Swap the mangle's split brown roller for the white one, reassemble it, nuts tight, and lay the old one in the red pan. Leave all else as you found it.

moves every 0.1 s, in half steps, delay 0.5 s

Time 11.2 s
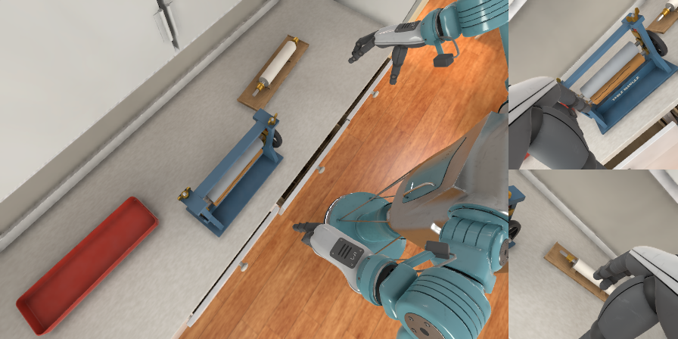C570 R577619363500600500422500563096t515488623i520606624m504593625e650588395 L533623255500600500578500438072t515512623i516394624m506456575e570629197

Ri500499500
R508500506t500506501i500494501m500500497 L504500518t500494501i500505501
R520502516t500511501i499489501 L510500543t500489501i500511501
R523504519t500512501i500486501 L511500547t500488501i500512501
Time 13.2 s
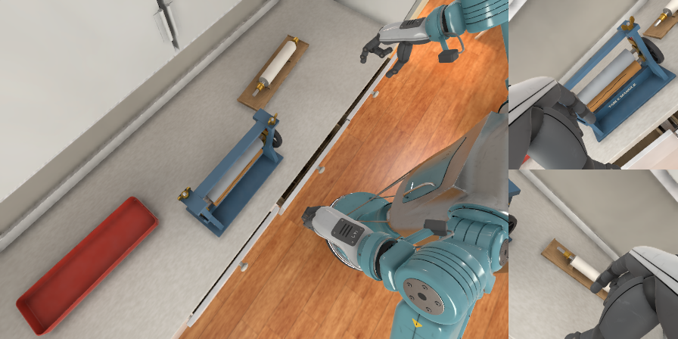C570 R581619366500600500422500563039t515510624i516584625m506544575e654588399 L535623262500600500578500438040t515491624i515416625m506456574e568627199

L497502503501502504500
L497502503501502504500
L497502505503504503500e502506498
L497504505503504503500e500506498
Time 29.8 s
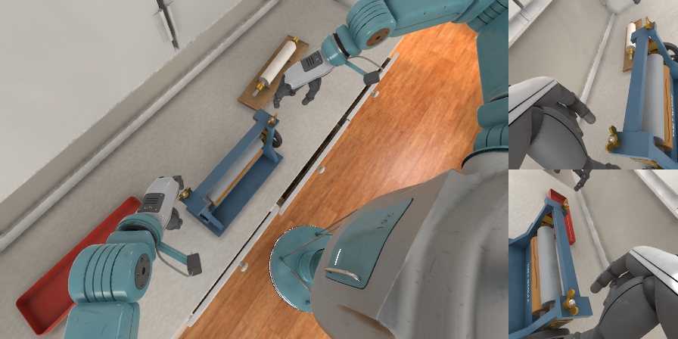C570 R524623340490599498403489479039t515510624i516584625m506544575e622577366 L461623276500599511503511401040t515491624i515416625m506456574e467575176

hold
hold
hold
hold
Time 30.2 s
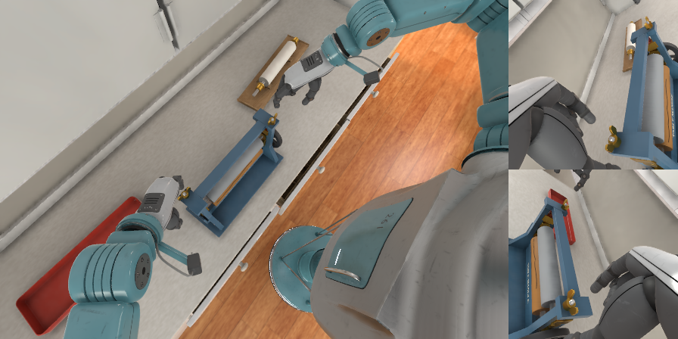C570 R524623340490599498403489479039t515510624i516584625m506544575e622577366 L461623276500599510503510401040t515491624i515416625m506456574e467575176

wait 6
L498500497
L494498492498498501500
L489498489497496502500
L485496484497496502500e505488491
L481496479498494504500e509482485
L478494474496492505500e509486483
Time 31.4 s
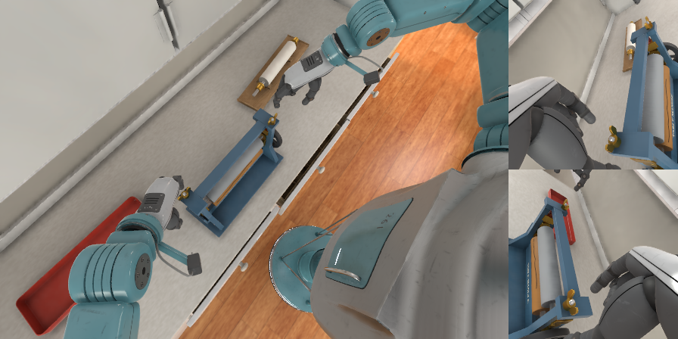C570 R524623340490599498403489479039t515510624i516584625m506544575e622577366 L461623276500599510503510401040t515491624i515416625m506456574e467575176

L475494468495492504500e511484481
L470492465495490504500e513484477
L469490461495488506500e515484473
L467490455494488505500e516484472
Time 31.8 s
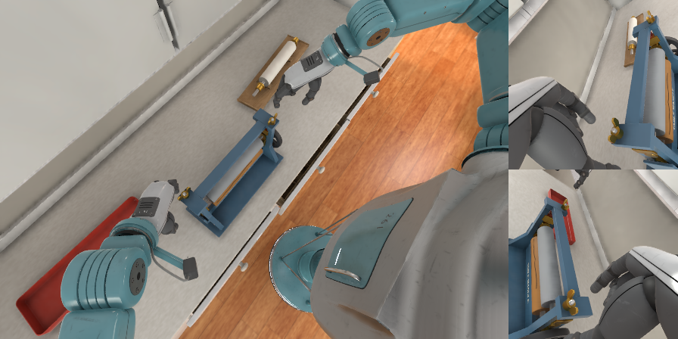C570 R524623340490599498403489479039t515510624i516584625m506544575e622577366 L458622274498600509505509401040t515491624i515416625m506456574e468574175

L466490450495486504500e519482470
L465490446495484504500e521486466
L467490442495484504500e523490462
L468490439497484502500e523496462
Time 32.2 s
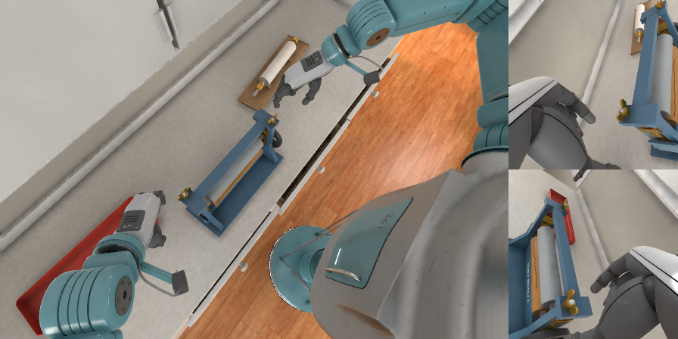C570 R524623340490599498403489479039t515510624i516584625m506544575e622577366 L452621267494600506512506401040t515491624i515416625m506456574e470571170

L469492438497484500500e525498460
L474494437499482498500e526500462
L478496439500482497500e528504458
L482498441502484496500e525510463
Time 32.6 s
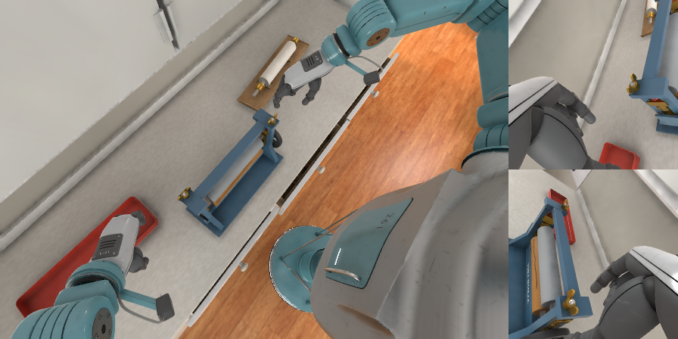C570 R524623340490599498403489479039t515510624i516584625m506544575e622577366 L445619256491600502522504403040t515491624i515416625m506456574e474568164

L486502443502484496500e525516463
L491508449502486493500e525520463
L496512455505488491500e521524468
L499516463507488489500e518528474
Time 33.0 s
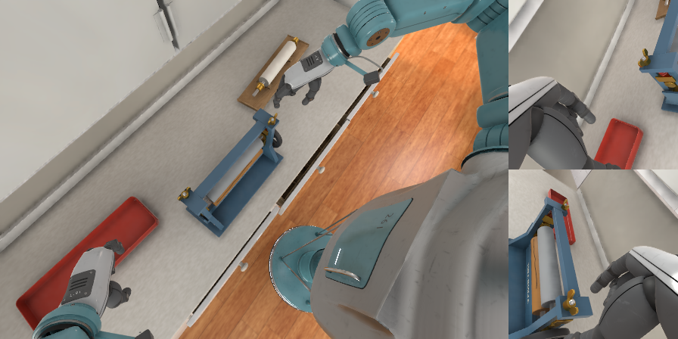C570 R524623340490599498403489479039t515510624i516584625m506544575e622577366 L439618242491600500534503406040t515491624i515416625m506456574e480568155

L506518472507490489500e516534475
L511520481507494489500e511536481
L514522492509498488500e506538488
L517524502509500485500e499538496
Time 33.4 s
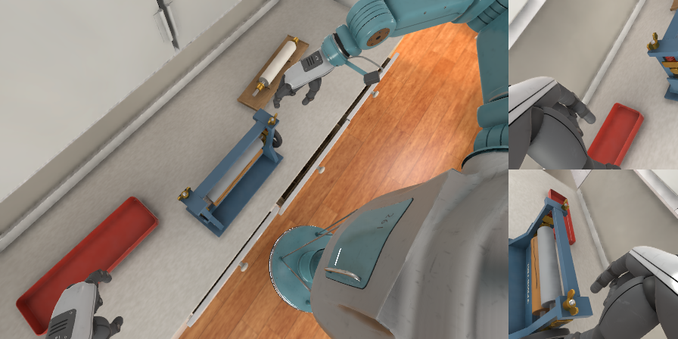C570 R524623340490599498403489479039t515510624i516584625m506544575e622577366 L437618231495600502544503410040t515491624i515416625m506456574e485571147

L520522512507502487500e494540499
L522520521509506488500e489538506
L522516531508508491500e486540508
L522512538509510493500e483538514
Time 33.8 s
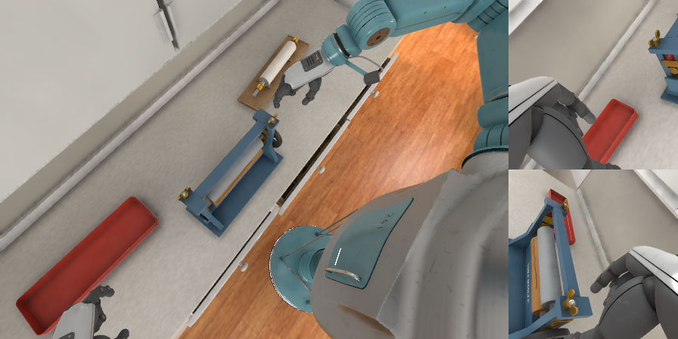C570 R524623340490599498403489479039t515510624i516584625m506544575e622577366 L438622226503600508550505413040t515491624i515416625m506456574e488578142

L522506544509512495500e479530519
L522504548509514498500e479520522
L521498552507514499500e475514527
L521496552506516501500e475508527
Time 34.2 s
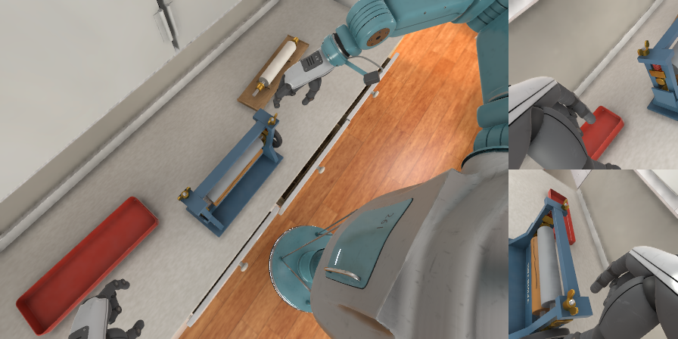C570 R524623340490599498403489479039t515510624i516584625m506544575e622577366 L443627230513598514548506412040t515491624i515416625m506456574e487586142

L519494551505516504500e475504530
L520490548505516504500e478500527
L521488547504516505500e478492527
L519488544502514506500e478488530
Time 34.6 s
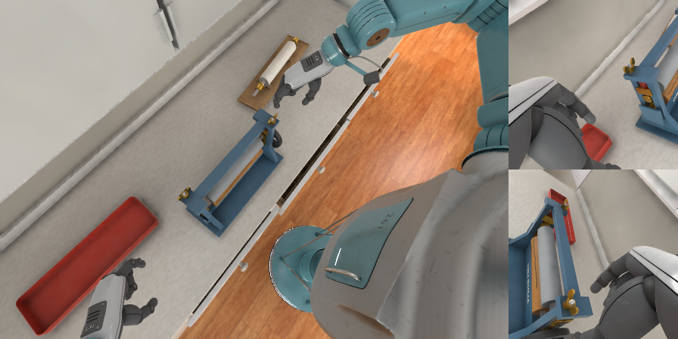C570 R524623340490599498403489479039t515510624i516584625m506544575e622577366 L448628239517597518540510409040t515491624i515416625m506456574e484593145

L519488541502514509500e481488528
L518488536499514508500e483484524
L515488532497512510500e484480522
L512488529497510510500e486478524
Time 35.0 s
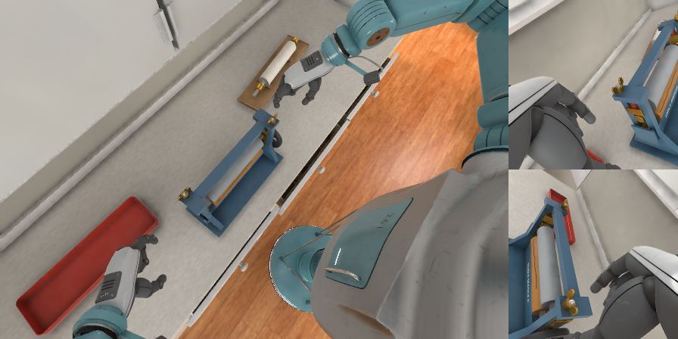C570 R524623340490599498403489479039t515510624i516584625m506544575e622577366 L452626250517597520529514405040t515491624i515416625m506456574e479594152

L511488524497510510500e487474523
L509490518497510510500e491476517
L507492515496508508500e491478517
L505492514496506508500e493480513
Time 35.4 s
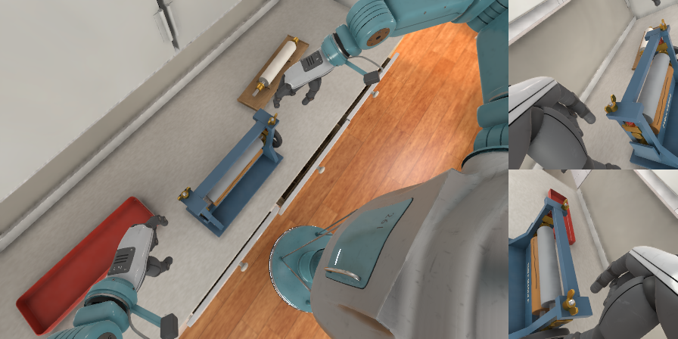C570 R524623340490599498403489479039t515510624i516584625m506544575e622577366 L456624258513597518518515403040t515491624i515416625m506456574e474591158

Re500500500 L504492512496506508500e495478514
L505492509496506508500e497480510
L502494506496504505500e497484510
L501494504498502504500
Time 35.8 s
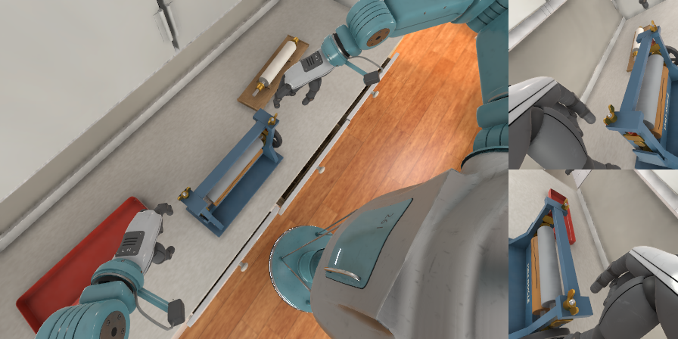C570 R524623340490599498403489479039t515510624i516584625m506544575e622577366 L458622263507599515510514402040t515491624i515416625m506456574e472586162

L500496503498502504500e499488506
L501498502498502504500e499488506
Le501488502
hold
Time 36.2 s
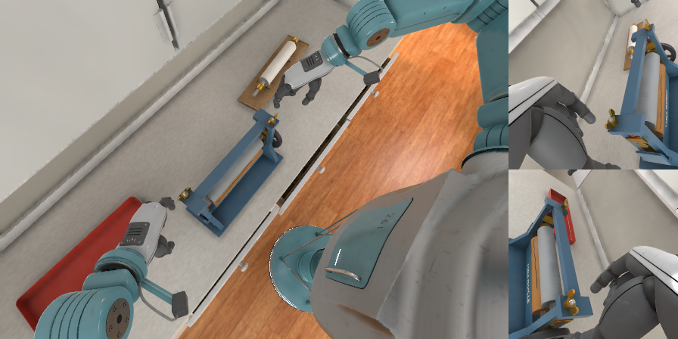C570 R524623340490599498403489479039t515510624i516584625m506544575e622577366 L458620265502599512505512401040t515491624i515416625m506456574e471582165

hold
hold
hold
R505520491 L507522515
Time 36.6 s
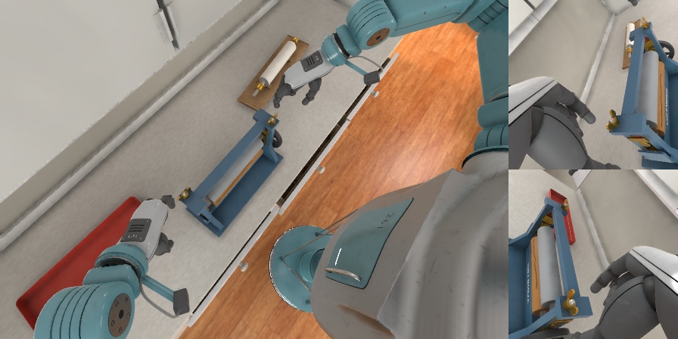C570 R524623340490599498403489479039t515510624i516584625m506544575e622577366 L458619265500599511503511401040t515491624i515416625m506456574e470579166

R511540481 L515544529
R512546483500502500500 L519556534
R509542488 L516552531
R504536492 L512548521
R502534496 L508544514
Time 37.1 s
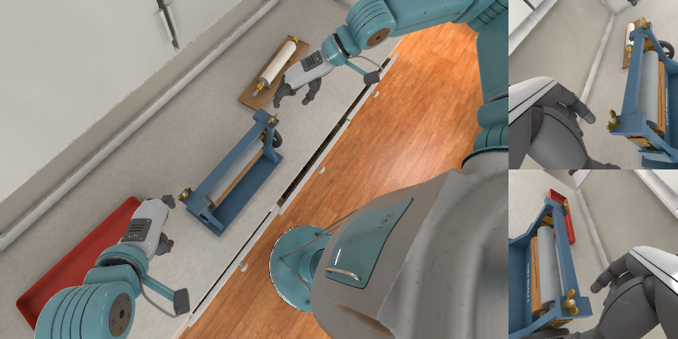C570 R524623340490599498403489479039t515510624i516584625m506544575e622577366 L458619265500599511503511401040t515491624i515416625m506456574e471579166

R502532499 L504540505
R501528502 L502534503
R505516514 L504522512
R508506524 L507508525
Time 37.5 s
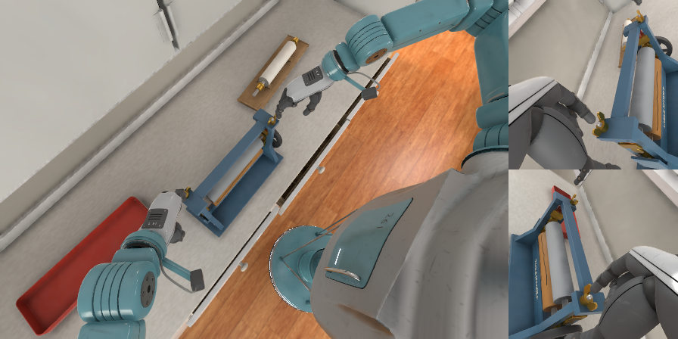C570 R526631337489599498403489480039t515510624i516584625m506544575e623580367 L462629272500599510503510401040t515491624i515416625m506456574e468581171

R504500528 L505500529
R498500524 L498498524
R494500518 L492500516
R490500513 L490500513
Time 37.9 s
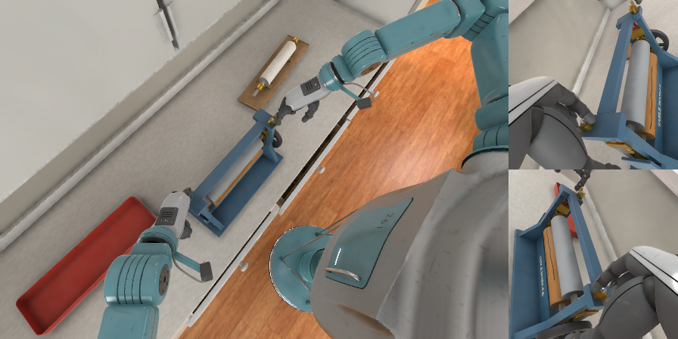C570 R526638337490599498403489480039t515510624i516584625m506544575e622583367 L463638273500599510503510401040t515491624i515416625m506456574e467583173

R485500514i499501500e490494503 L487500513
R481500515e485492504 L481500512i500498500
R477502510i498502500e478494502 L476500508
R472502504e473494501 L472502504
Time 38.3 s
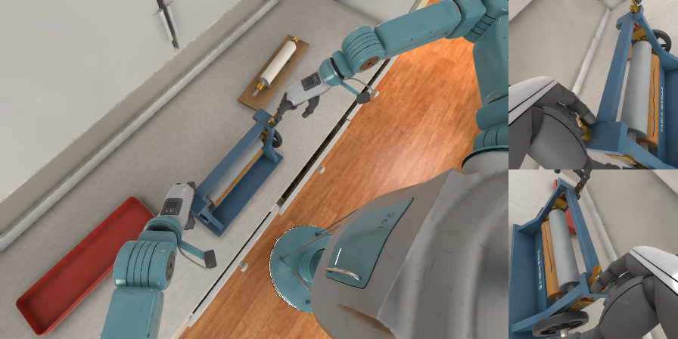C570 R527639342490599498403489480039t515510624i516584625m506544575e624584367 L463639279500599510503510401040t515491624i515416625m506456574e466583178

R468502495i498503500 L467502493500500500500i499497500
R466502483 L466500483
R474502467 L475500468
R490500455i500503500 L490500457
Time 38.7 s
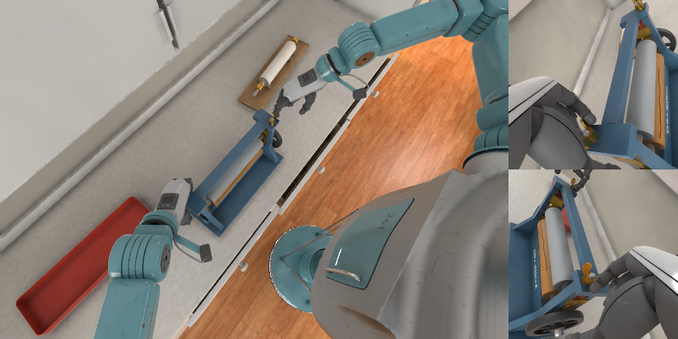C570 R525639344489599498403489479039t516510624i516583625m506544575e623583367 L461639281500599511503511401039t515491624i515417625m506456574e465583181

R513498455 L510500457i499502500
R531498465i501502500 L526500465i499504500e512494463
R543498487i502500500 L539498482i500505500e507488479
R546500507i502498500 L546498500i501506501
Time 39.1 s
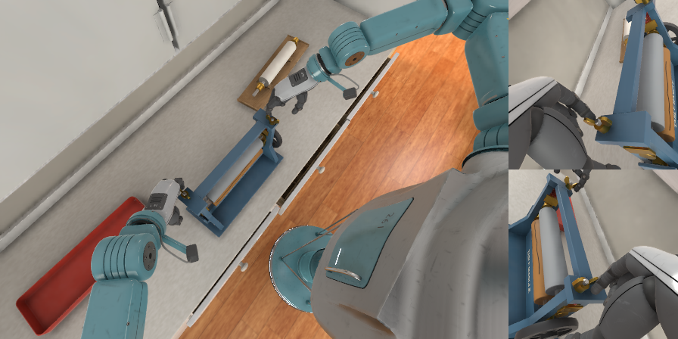C570 R519639343489599498403489480039t516510624i514583625m506544575e616582367 L455639280500599510503510401041t515491624i516414625m506456574e465584180

R535500529i502496500 L542500521
R519500541i501494500 L528500536i502503501
R494500545i500493500e503492498 L509502544
R475500542e481492502 L489502544
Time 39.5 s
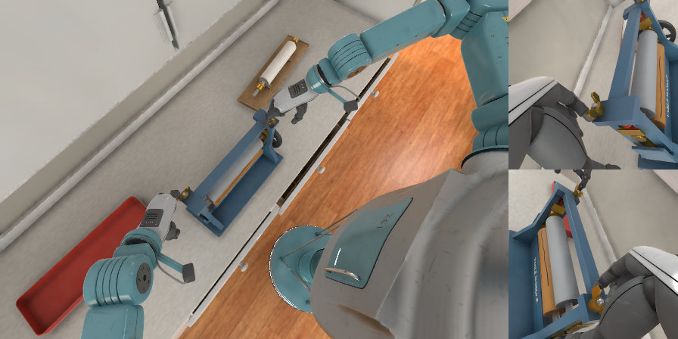C570 R520639335489599498403489480041t516510624i513588625m506544575e616581367 L456639272500599511503511401042t515491624i514411625m506456574e467585173

R457500526i499496500e462492504 L470500533i501497499
R452502504i498500500 L458500518i500496499
R458502482 L455500494i500494499
R470502465i498505500 L462500477
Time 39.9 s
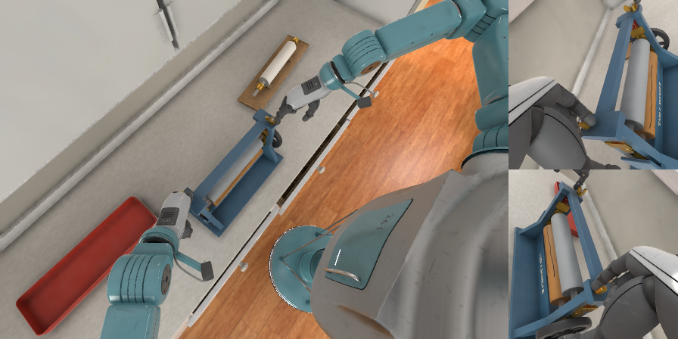C570 R527638339489599498403489480041t516509624i516588625m506544575e624583367 L463638275500599511503511401038t515491624i514419626m506456574e467583175

R493502455i499506500 L478500462i499497500
R517500454i500505500 L496500455i498500500
R537498469i501504501 L516500459
R544498491 L533500471i499505500
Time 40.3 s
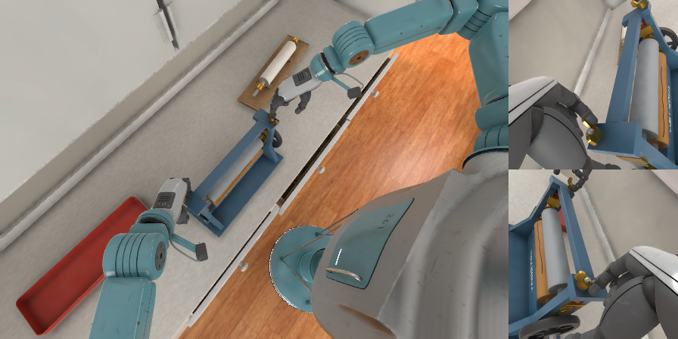C570 R521638344489599498403489479036t515510624i516578625m506544575e618581367 L459638281500599510503510401038t515491624i517420625m506456574e465583182

R541500516i502498500 L544498491i500506501
R530500532i501495500 L545498508i501506501
R510500543i501493500 L536500527i502505501
R488500547i500493500 L522500541
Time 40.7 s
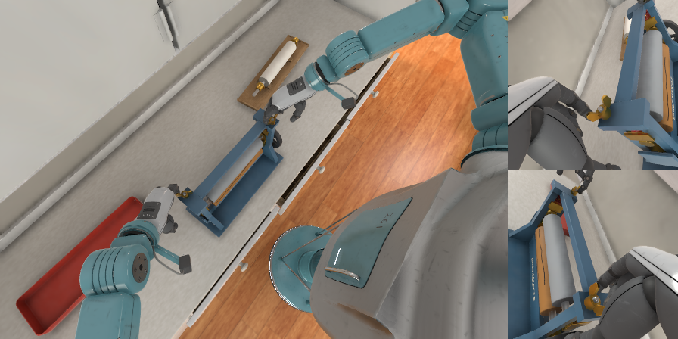C570 R519639337490599498403489480040t515510624i513585625m506544575e615581367 L454638275500599511503511401042t515491624i516411625m506456574e466584176

R468500537i499494500e474492502 L500502546i502500500e487490545
R455500520e457486503 L479502542
R454502496i498500500 L461500525i500497500
R460502475i498503500 L457500506i500495500
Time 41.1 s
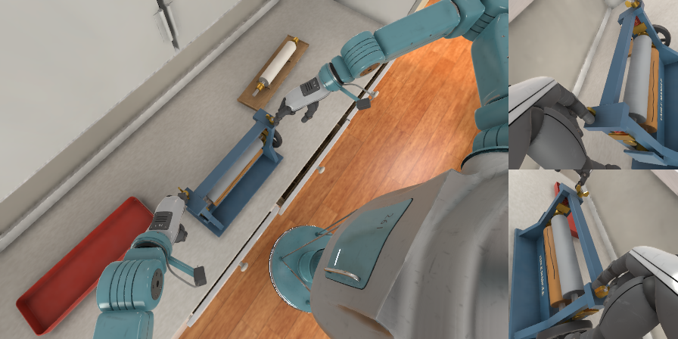C570 R527638338489599498403489480042t516510624i516589625m506544575e623582367 L461638272500599511504511401040t515491624i513416625m506456574e467584172

R478502459i498505500 L459500486i499495500
R500500452i499505500 L468500469i499496499
R525500460i500504500 L487500457
R539498475i501502500 L506500455i499501500
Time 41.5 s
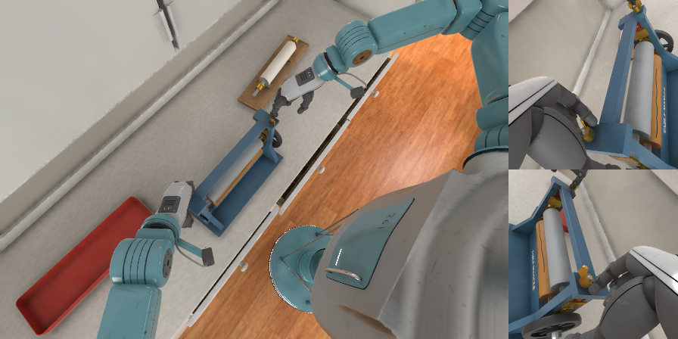C570 R523638344489599498403489479037t516509624i517580626m506544575e620581367 L462638280500599511503511401037t515491624i516421626m506456574e465583180

R543498500i502500500 L526498465
R539498521i502497500 L537498479i499505500
R522500538 L543500500i500507500
R503500546i501494500 L542500518
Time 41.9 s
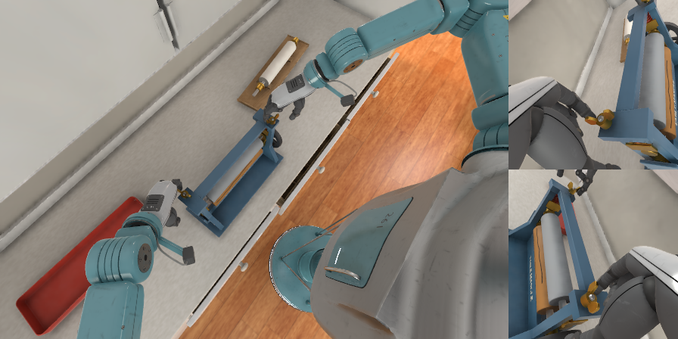C570 R518638338490599498403489480039t515510624i513583625m506544575e614580367 L454638279500599511503511401041t515491624i516413625m506456574e465584179

R480500543i500494500 L533500535i502504501e489486534
R463500534i499495500e467490503 L514502545e488488543
R453500511i498499500e454482503 L490502546i502499501
R454502490500502500500e451488502 L470502536i501497500
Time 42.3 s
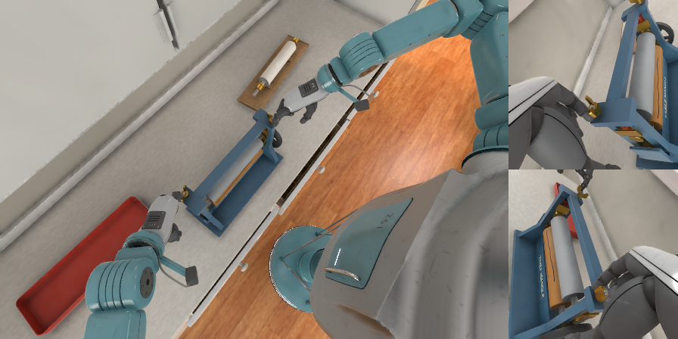C570 R526638337489599498403489480042t516510624i515589625m506544575e622582367 L457638272500599511503511401042t515491624i514412625m506456574e468585172

R468504469i498504500e460492501 L459502516i500496500
R486502455i499506500e472494499 L456500496i500495499
R510500454 L463500475
R529498462i500504500 L475498464i499497500
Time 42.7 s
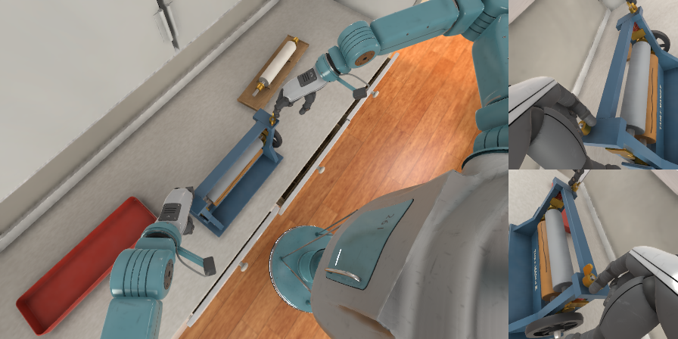C570 R524638344490599498403489479038t516509624i517581625m506544575e621582367 L464638277500599511503511401038t515491624i515420626m506456574e466583177

R541498484i501501500 L495498458
R543500507 L515500458i498502500
R535500529 L532500470i499505500
R518500542i501495500 L543500487i500506500
